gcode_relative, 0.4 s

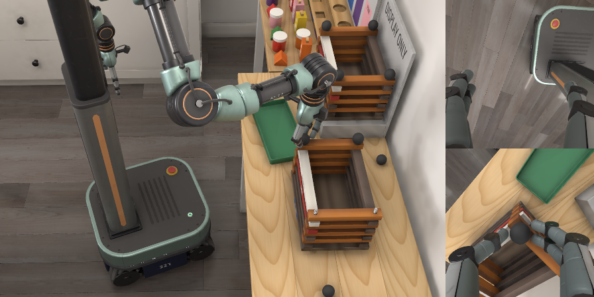R 388 -449 979, 0 0 -100, 85 53 0, 32, tips 0 -25 145, 12 24 147, -12 24 146. L 0 300 677, 0 0 -100, 0 -100 0, 126, tips 0 75 145, 12 -74 147, -12 -74 147. Base. Camera -159 -1225 2044, 24 59 -77, 93 -36 1

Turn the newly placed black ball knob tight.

T1 G91 G1 X0.0 Y0.0 Z0.0 A0.0 B0.0 C0.0 S12.8
T1 M100 (thumb) 0.0 7.3 -2.0
T1 M100 (index) 0.0 -9.9 -1.3
T1 M100 (middle) 0.0 -9.3 -1.4
